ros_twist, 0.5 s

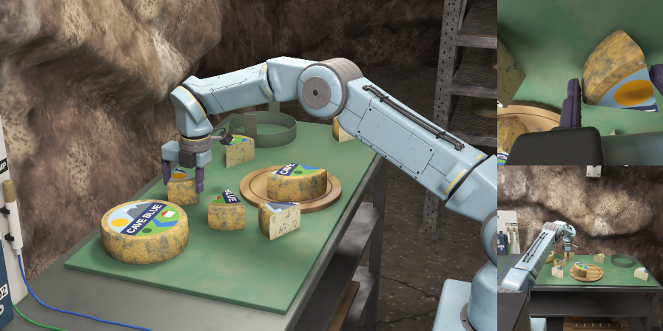R 722 -192 56, 0 0 -100, 99 -13 0, 72. Camera 100 1099 733, 33 -85 -40, -93 -36 -1

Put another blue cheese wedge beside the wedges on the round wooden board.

twist: {linear: {x: -0.001, y: 0.000, z: -0.001}, angular: {x: 0.00, y: 0.00, z: 0.00}}
gripper: {position: 0.060}
